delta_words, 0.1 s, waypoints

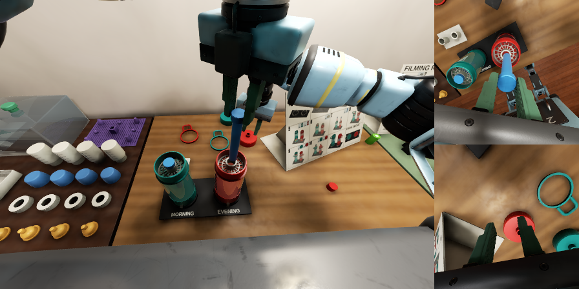R 118 366 369, 0 100 0, -89 0 45, 32. L 36 151 193, 0 100 0, 80 0 -60, 26. Base. Camera 517, 0 77 63, 100 0 0

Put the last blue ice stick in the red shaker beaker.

R right 0 tipaway 0 L down 8 close 10 B499500500
